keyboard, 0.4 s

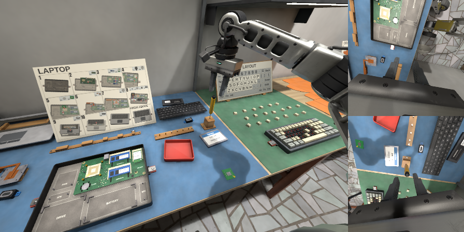R 166 232 446, 0 100 0, -63 0 77, 36. L -350 228 67, 0 100 0, 30 0 -95, 37. Base. Head -17 39. Camera 423, 0 63 78, 100 0 0

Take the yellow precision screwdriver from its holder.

R> a3 f35 w1 l1
